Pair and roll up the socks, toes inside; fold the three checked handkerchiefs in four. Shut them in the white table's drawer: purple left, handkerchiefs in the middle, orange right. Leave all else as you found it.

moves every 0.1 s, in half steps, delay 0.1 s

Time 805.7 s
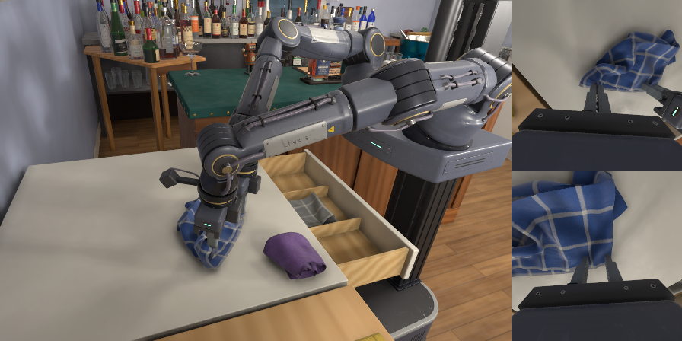C530 R495632420495600500531502595024e518534485 L484617379491598519520483596002e563539386

hold
hold
R503502503500500500494
hold
R501502503
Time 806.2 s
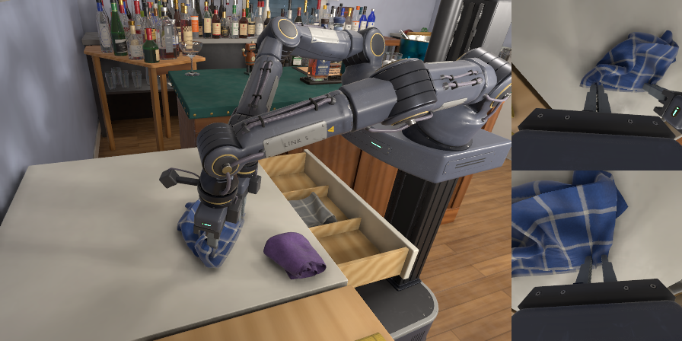C530 R495632420495600500531502595017e518534485 L484617379491598519520483596002e563539386

hold
R501502503500500500493
hold
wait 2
R503502503502500501497
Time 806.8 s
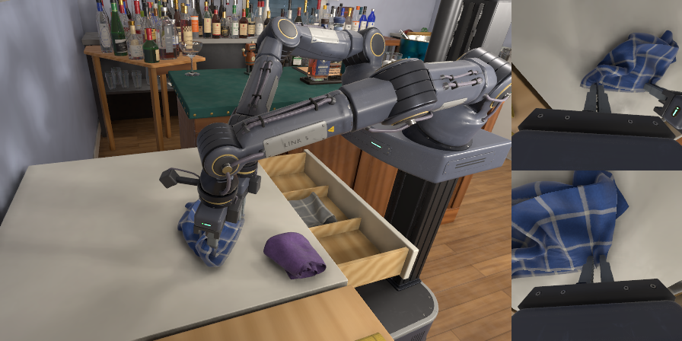C530 R495632419495600499531502595011e518534485 L484617379491598519520483596002e563539386

R503502503502500501497
hold
hold
R501502503500500500495
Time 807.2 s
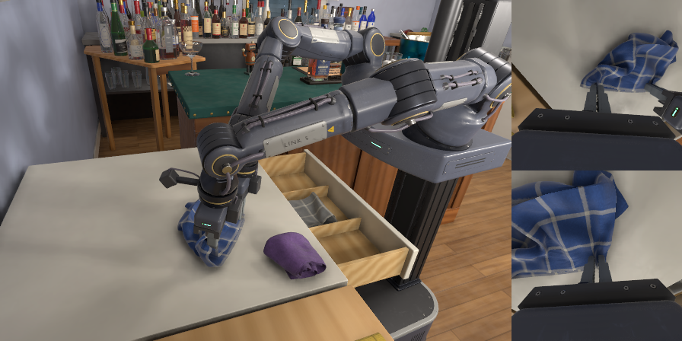C530 R495632419494600500531502595007e518534485 L484617379491598519520483596002e563539386

hold
hold
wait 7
R503492503500498500500 L503496503498500499500
R500480504502496501500 L503494503496498500500
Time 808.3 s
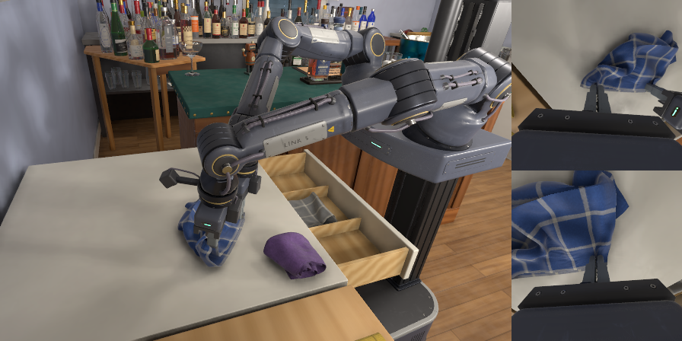C530 R495632419495600500531502595002e518534485 L484617379491598519520483596002e563539386

R499464504501496503500 L505490504494498500500
R501456503501496503500 L507486505494498500500
R500454504502494501500 L505484504493496502500
R498452506503494499500 L505482504493496502500
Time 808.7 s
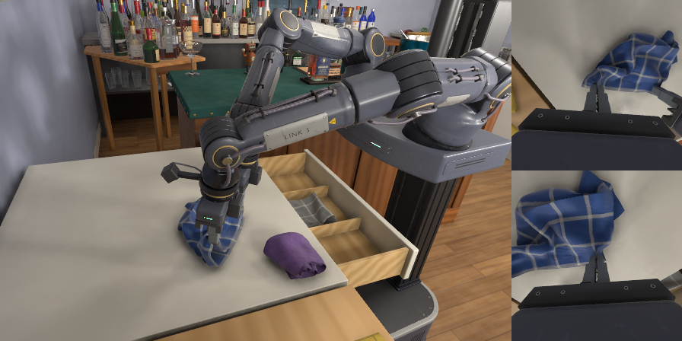C530 R495623420493600501527501596002e518528486 L484615380491599514518488598002e564534385

R496452505502494501500 L503478503494498500500
R496450505501494503500 L502476505494498500500
R493444508500490504500e498474516 L500466506495494502500
R491438512500488504500 L500456506494492504500
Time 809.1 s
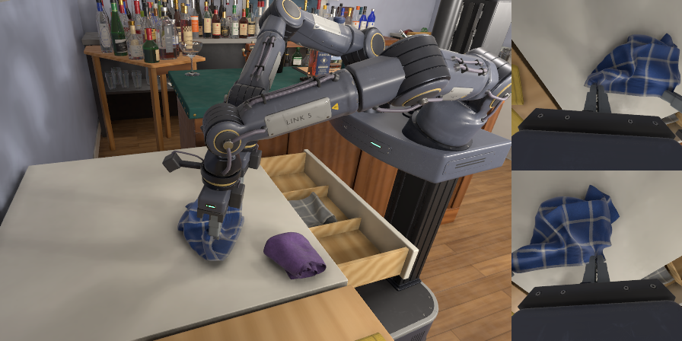C530 R493612421492600502522500598002e519521489 L484610380490599509515492599002e565528385

R487434517502488507500 L500446506493492506500e510466495
R485432518502488507500 L500442506496492505500
R483436517500488504500 L500440504496492505500
R480434518500488504500 L499436508496492505500
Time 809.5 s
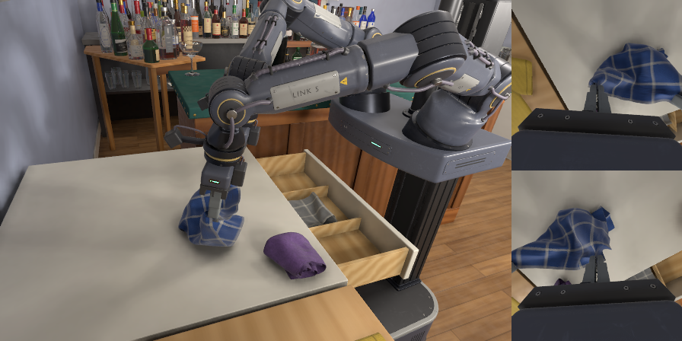C530 R490600423487599502514500599002e519514492 L484600381486599505510496599002e568521385

R480436520502488507500 L499436508497494503500
R480434520502486507500 L499434508497492503500
R476436519501486509500 L496436509495490507500
R472438517499486508500e501478526 L494438511496488509500
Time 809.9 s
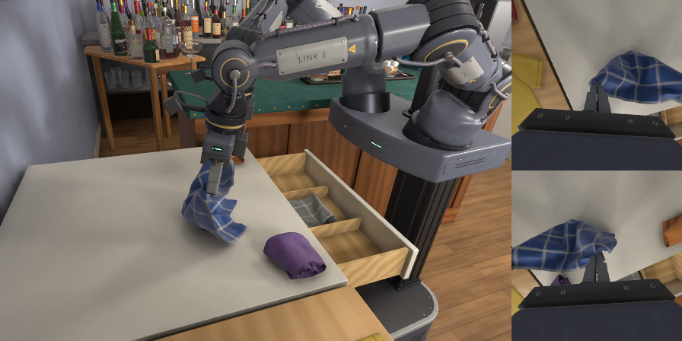C530 R485585428482598501503500600002e521504498 L483585382482598501503500600002e571510387

R470440516498486510500e499482525 L491440512498486510500
R466440517498486510500 L489440513498486510500
R465442514498486510500 L489444513499486508500
R459442512498486510500 L484442513498486510500
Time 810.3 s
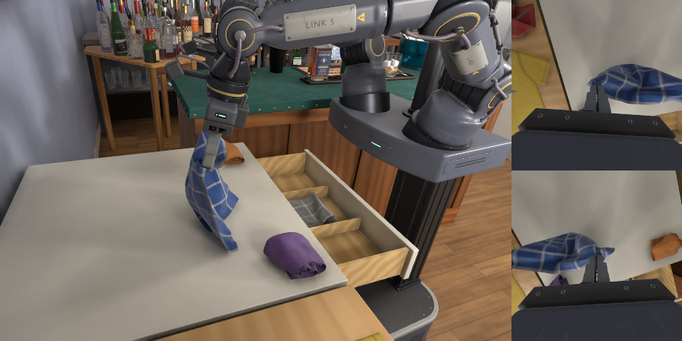C530 R477572431475597497492501600002e521500504 L481572385475597498493501600002e573503389

R457446511500486511500 L482444514498486510500
R455448513500486511500 L480448514498486510500
R453452512498484510500 L477452515500484511500
R448456512498484512500 L475454516499484513500
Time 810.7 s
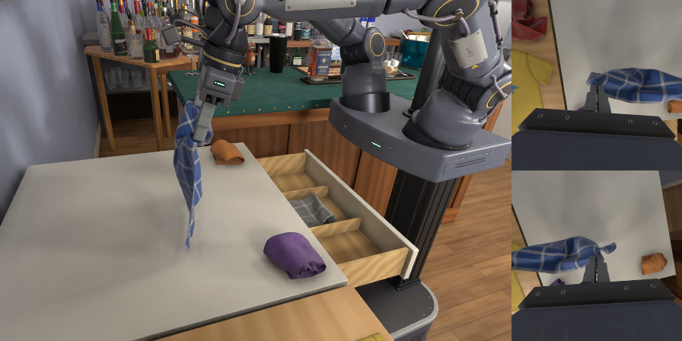C530 R469562433469595494483500599002e522498506 L477562387469595494483501599002e573499392

R448462512498486512500 L473462515498486512500
R446468512497488514500 L470468512496488511500
R443474508497490514500 L464474510495490513500
R446478507497492514500 L460478508495492513500
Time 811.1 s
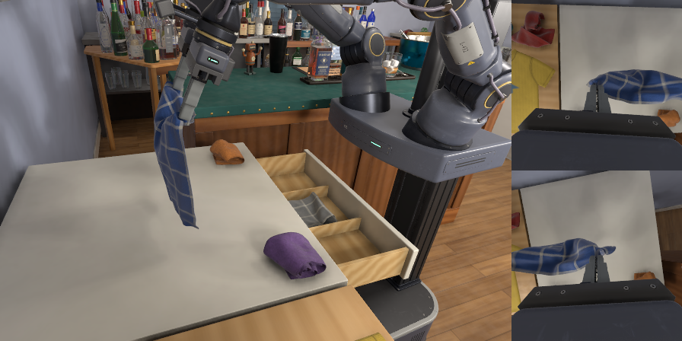C530 R455554435461591489472500596002e521498508 L469554390461591488472500596002e571497398

R444480507495492513500 L457480507498492512500
R447484505496492511500 L457484507498492512500
R456490504496494509500e487526495 L463490507496494509500
R471494504499496508500 L475494503497496507500
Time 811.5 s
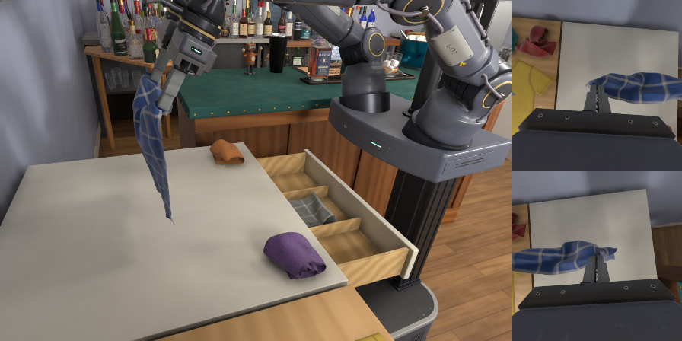C530 R443551436454587484467500594002e519502508 L459551391454588484467500595002e565501403

R486496503 L489496502
L500496500499498502500
L504498501
hold
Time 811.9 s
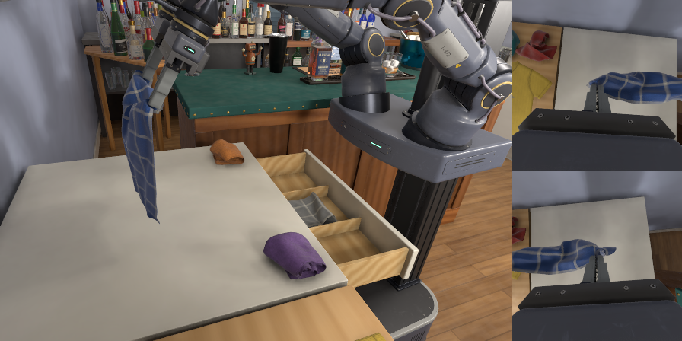C530 R441551436453587484466499594002e519503507 L458551391453587483466500594002e564502404

hold
hold
R504500500
L504500500
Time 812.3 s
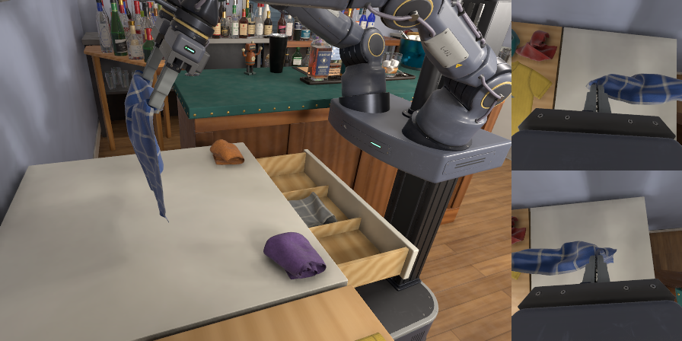C530 R441551436453587484466499594002e519503507 L458551391453587483466500594002e564502404

R504498500
hold
hold
hold
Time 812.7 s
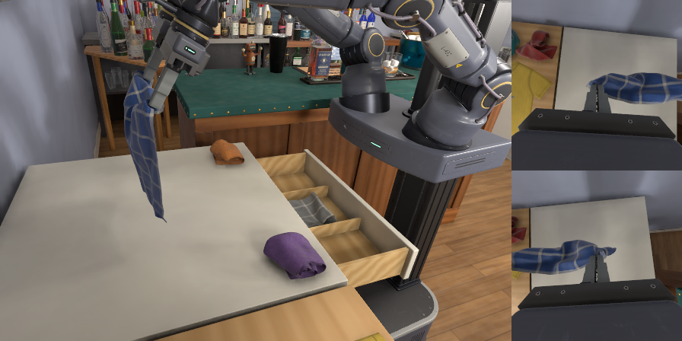C530 R442551436453587484466499594002e519503507 L458551391453587483466500594002e564502404

hold
hold
hold
hold
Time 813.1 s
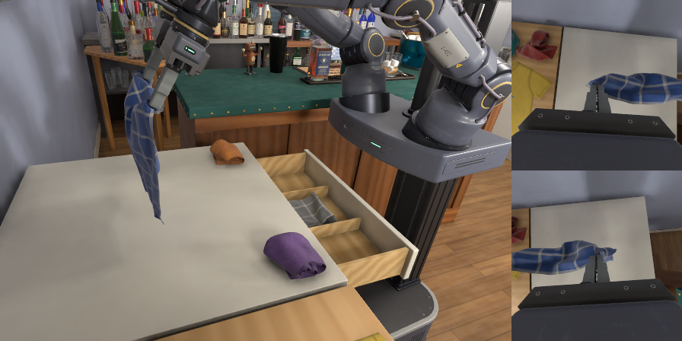C530 R442551436453587484466499594002e519503507 L458551391453587483466500594002e564502404

hold
hold
hold
hold
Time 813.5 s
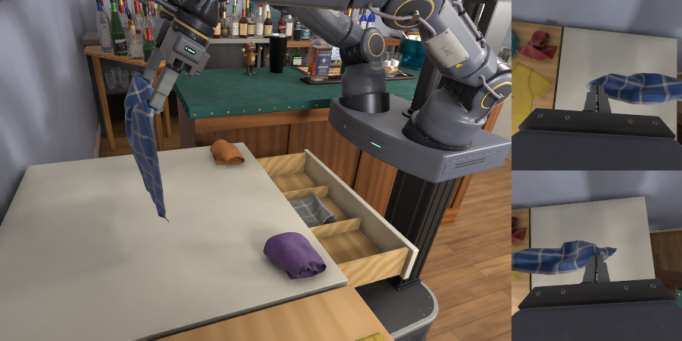C530 R442551436453587484466499594002e519503507 L458551391453587483466500594002e564502404

hold
hold
hold
hold
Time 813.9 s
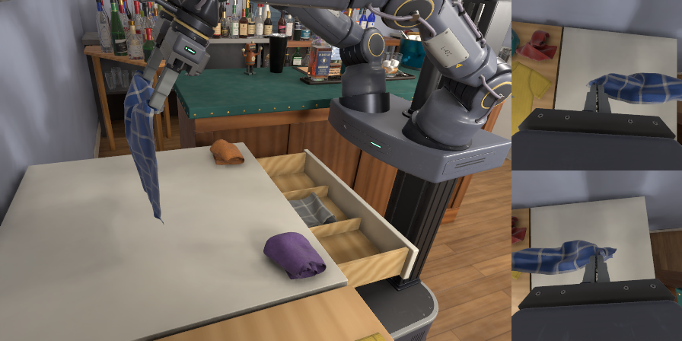C530 R442551436453587484466499594002e519503507 L458551391453587483466500594002e564502404

hold
hold
hold
hold
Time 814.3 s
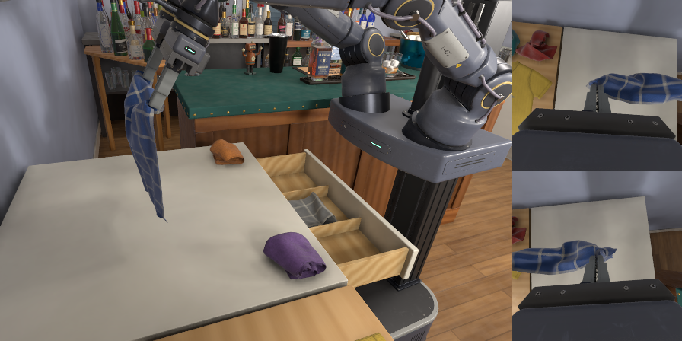C530 R442551436453587484466499594002e519503507 L458551391453587483466500594002e564502404

hold
hold
hold
R501508503 L502506501
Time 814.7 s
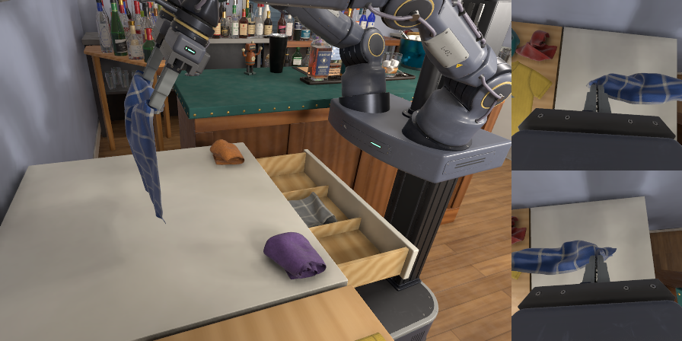C530 R442551436453587484466499594002e519503507 L458551391453587483466500594002e564502404

R500518504499498497500 L503518499
R500530504 L503530497501500498500
R502536505501500496500 L506536496501500496500e492522488
R508538507 L513538501502500494500
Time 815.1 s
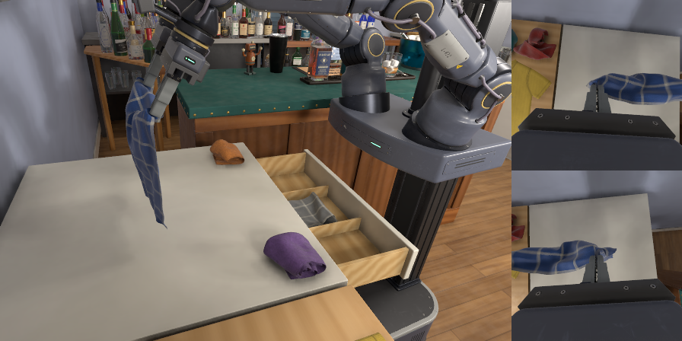C530 R441557437455588483466500594002e517504508 L458557391454587484466500594002e564504402

R516538508502500494500 L519538505502500494500
R525538512503500493500 L527538508502500494500
R532540512503500493500 L532540510503500493500
R537540514504500491500 L538540512504500491500
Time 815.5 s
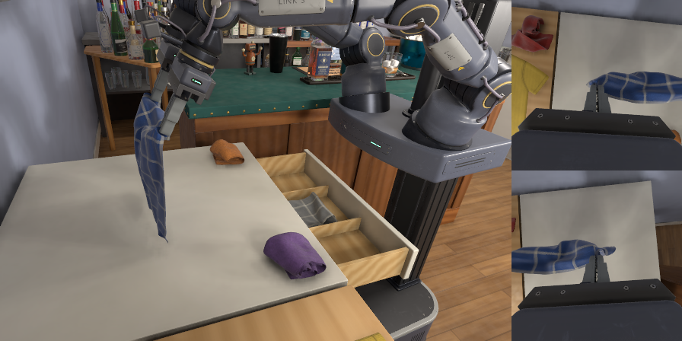C530 R446566438459590485466500594002e516505511 L463566392459590485466500594002e565504400

R543540516504500491500 L542540514504500491500
R545540517504500491500e496502522 L546540515503500493500
R547540518504500491500 L547540518503500493500
R545540517503500493500 L545538517504500491500
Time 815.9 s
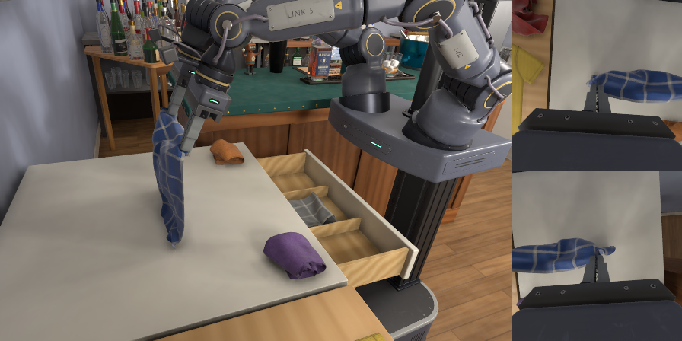C530 R455575442465593488466500594002e516504515 L472575395464592487467500594002e569501397

R543538516503500493500 L543540516504500491500
R543538516504500491500 L544540514503500493500
R543540516504500491500 L544540514503500493500
R543542516503500493500 L544540514503500493500
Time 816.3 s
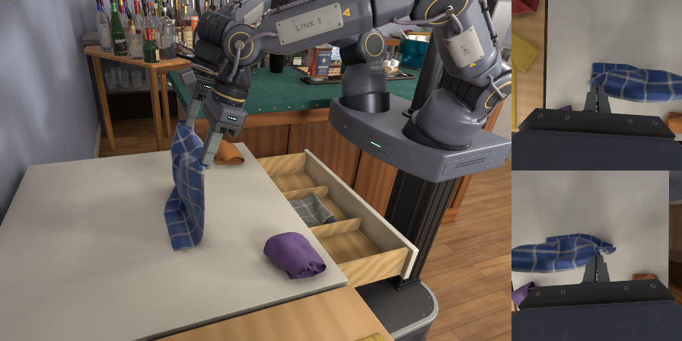C530 R464584445471595490466500594002e516503517 L481584398470595490467500594002e571499395

R543542516501500492500 L543540516504500491500
R543540516501500492500 L543540516504500491500e502508490
R543542516503500493500 L545542517503500493500e502508490
R543542516503498493500 L544542514501500492500e501506492
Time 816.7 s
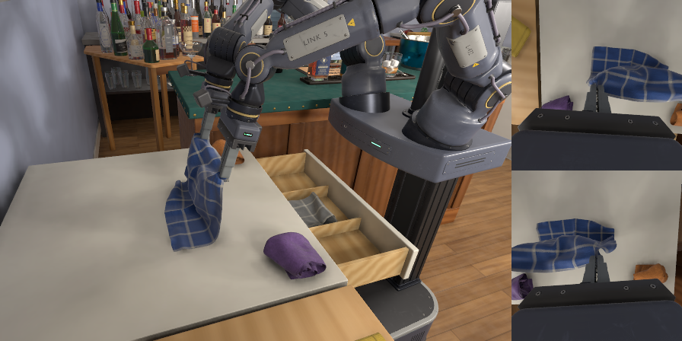C530 R473593448476597491466500594002e515503519 L490593402476597492467500594002e572500393

R543540516503498493500e492514505 L542540514501498492500
R541540516503500493500e492514505 L542540514503498493500
R539538515502500494500e494512500 L540538513502500494500
R539538515502500494500e496508499 L539538515502500494500
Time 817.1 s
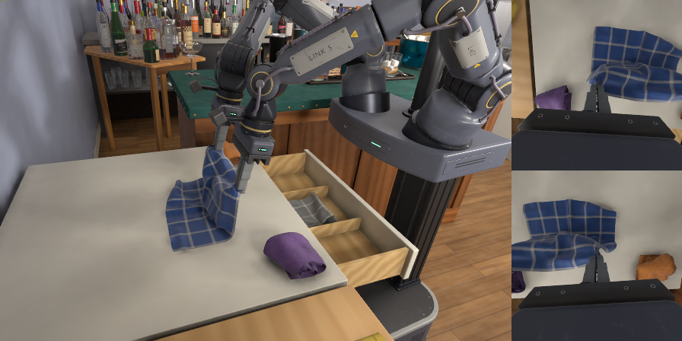C530 R481602452481598493466500594002e514505520 L498602404481598493466500594002e573500392

R537536514502500494500e496510500 L539538515502500494500
R538536512502500494500e494512498 L539538515501500496500
R539538515502500494500e495512496 L539538515502500494500
R539538515502500494500e495512496 L537536514502500494500
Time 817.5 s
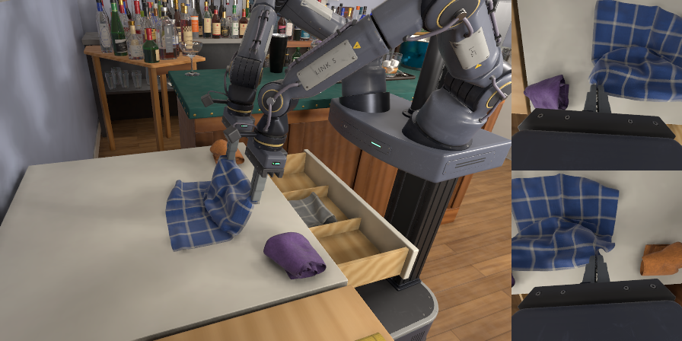C530 R489610455485599495466500594002e513507520 L506611407485599494466500594002e572501392

R537536514502500494500e493514495 L536536512502500494500
R536534512501500496500e493514495 L536534514
R532534512501500496500 L534532513501500496500
R532532512501500496500 L534532513502500494500
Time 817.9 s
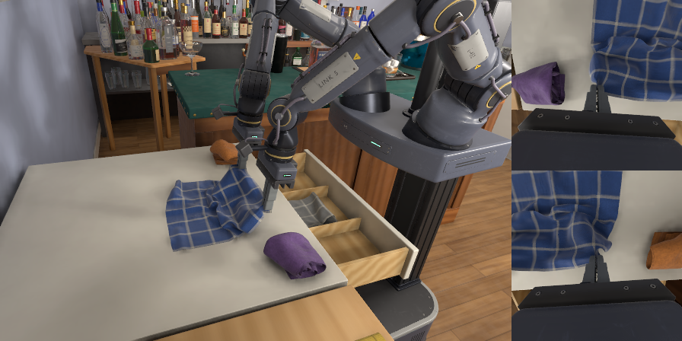C530 R496617457488599496466500594002e513509519 L513618410488599496466500594002e571503392

R532530512501500496500 L532532512
R532530512501500496500 L532530512501500496500
R530528511501500496500 L530526511501500496500
R527524508501500496500 L526524510501500496500
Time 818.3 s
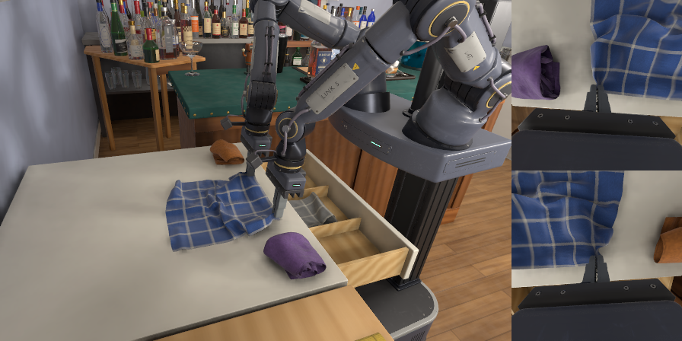C530 R502624459491600497466500594002e512511518 L519624412491600497466500594002e569504393

R524520509 L525522507
R522518509 L521518506
R522518509501498498500 L522516509501500498500
R519514507 L519514507
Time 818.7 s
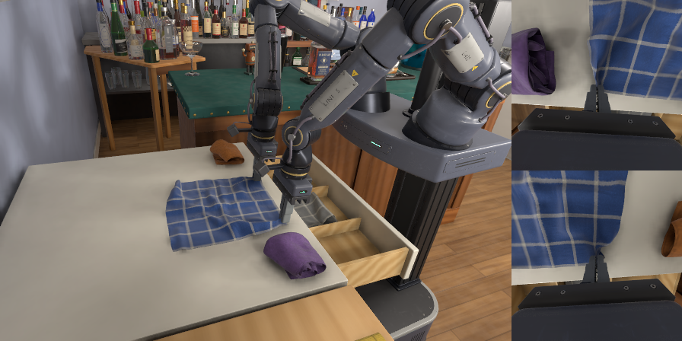C530 R507629461492600497466500594002e511513516 L524629414493600497466500594002e568506394

R513508505 L511508504
L507504503
R504500501
hold
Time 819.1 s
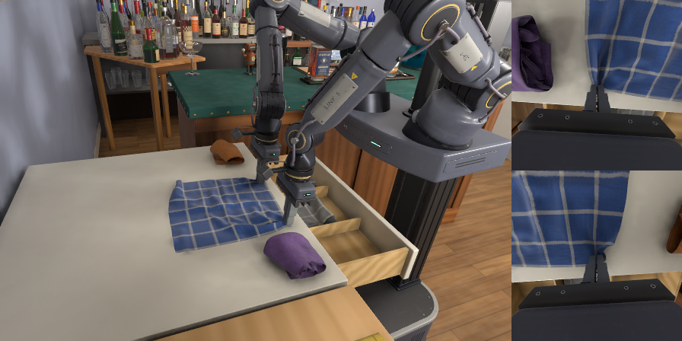C530 R509631462493600498466500594002e511514515 L526631414493600498466500594002e567506394

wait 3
R500498500
hold
R499500502
hold
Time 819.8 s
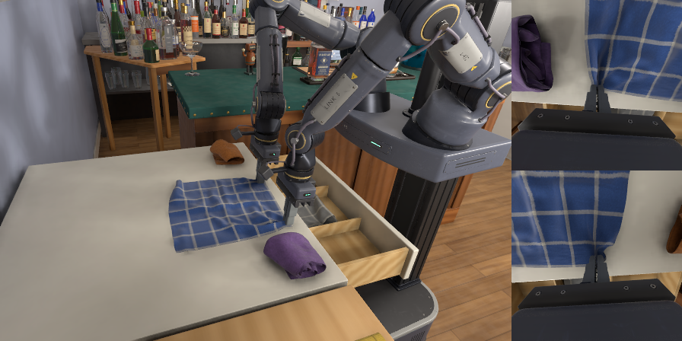C530 R509631462493600498466500594002e511514515 L526631414493600498466500594002e567506394

hold
R502498501
R502500501 L502500501
R501504503 L503502499
R501506503 L503504499
hold
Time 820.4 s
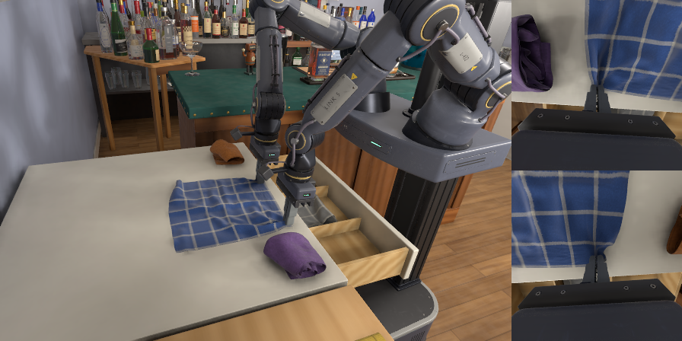C530 R509632462493600498466500594002e511514515 L526631414493600498466500594002e567507394

hold
hold
R502502501500500500510 L502502501500500500510
R502502501500500500507 L502502501500500500507
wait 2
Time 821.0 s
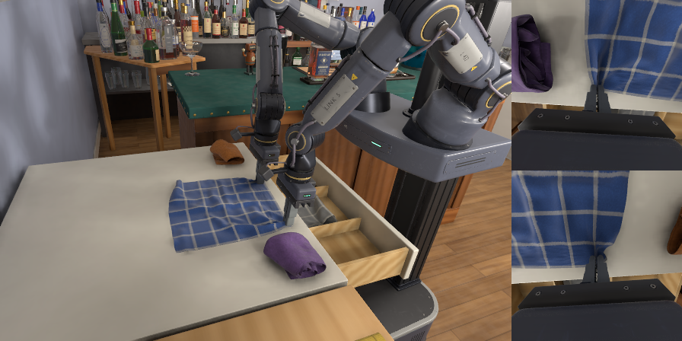C530 R509632462493600498466500594007e511514515 L526632414493600498467500594002e567507394

hold
hold
R501502503500500500508 L503500499500500500509
R500502504 L503500497
R499502508500500500516 L505500493500500500517
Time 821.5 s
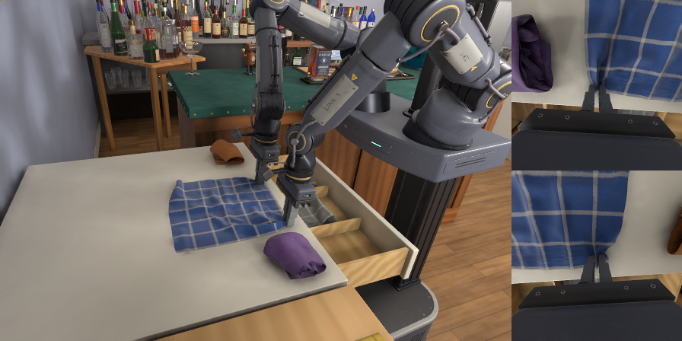C530 R509632462494600498466500594008e511514515 L526632414493600498467500594007e567507394

R498502510 L505500493
R498502510500502500520 L505500491500500500519
R498502510 L505500491
R498502510500500500506 L505500491500500500506
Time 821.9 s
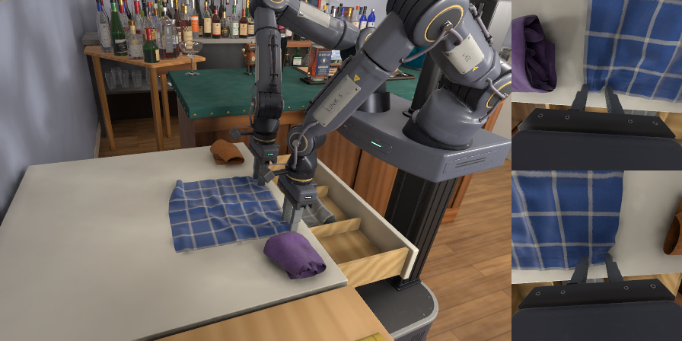C530 R508632464494600497466500594031e511514517 L527632412493600498467500594032e568507393

R498502510 L505500493
R498502510 L503500493
R499502513 L503500493
R500502511e496506509 L503500493
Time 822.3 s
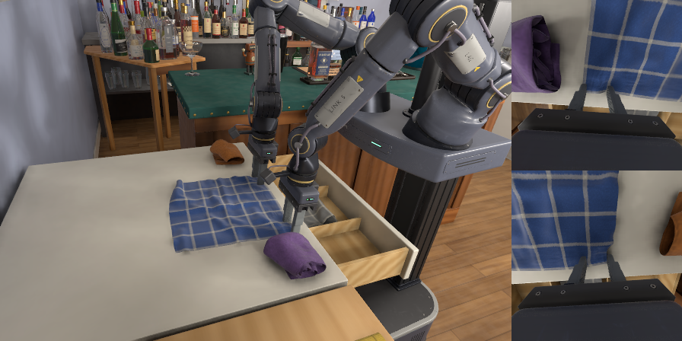C530 R508632466494600497466500594037e511513518 L528632410494600498467500594038e569507392

L504500495
R500502504
hold
hold
hold
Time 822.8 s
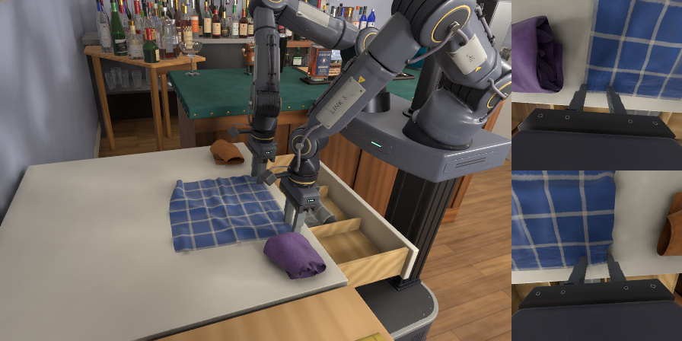C530 R507632466494600497466500594037e510514519 L528632410493600498467500594037e569507391

R503494503 L502494501
R501486503 L500486500
R500476500 L497474501
R497468501499502502500 L497468501500502500500
R495470502499516502500 L496470500500514500500
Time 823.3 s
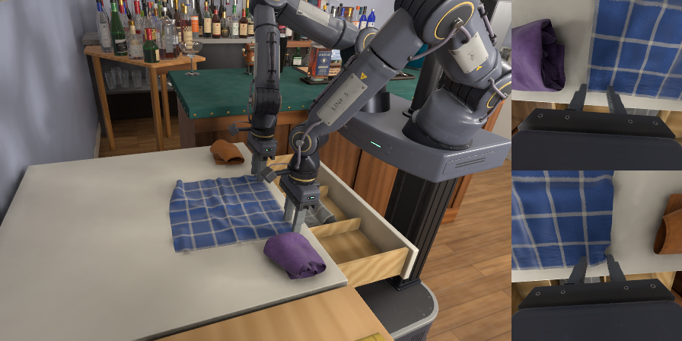C530 R507628466494600497466500594037e512511521 L528628410493600498467500594038e571504391

R491472501502530501500 L489474500499528502500
R485474499502536501500 L484476498499536502500
R479474498499538502500 L478476496499538502500e516510476
R475478499499538502500 L474476494500538500500
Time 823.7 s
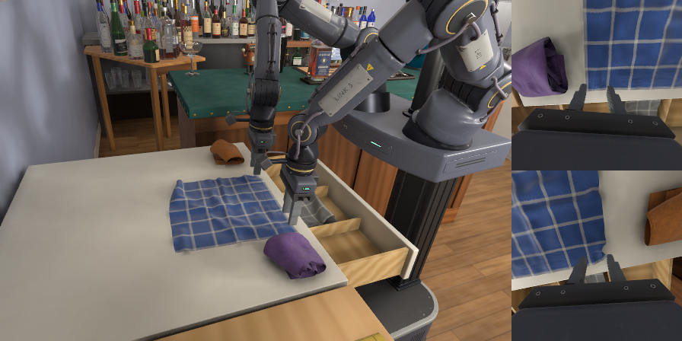C530 R504622466492600499487500599037e513507521 L525623409492600499487500599038e574504387

R473478498499538502500 L469478492500538500500
R469480497501536503500e500498500 L467480492499538502500
R468482499501536503500 L467482492499538502500
R469484497499538502500 L468486490500538500500
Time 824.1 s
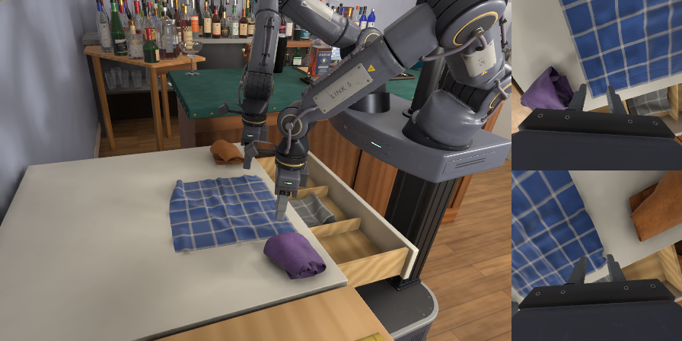C530 R499619466491600502512500599037e514505520 L519619408492600501512500599038e576506384

R469486497499538502500 L468490490500538500500
R471492498501538503500 L470492489499538502500
R474496496501538503500 L474494490499538502500
R474498494499538502500 L476498491500538500500
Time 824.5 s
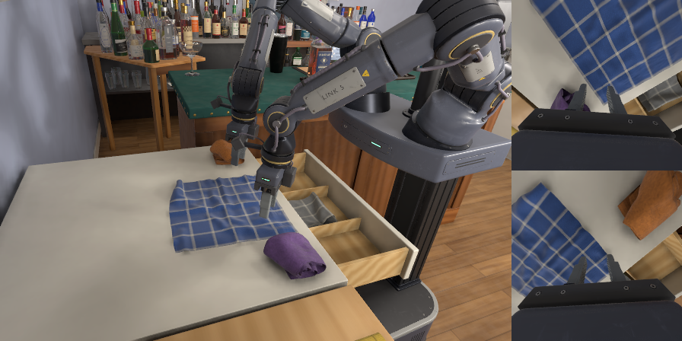C530 R491616465491599505543499590037e514506518 L511616405492600503543500590038e575512382

R476500495499536502500 L474500490500536500500
R475502497502536501500e494518487 L474502490500538500500
R476502495502536501500e492520486 L476502489498538499500
R476504495501538503500 L476502489498538499500
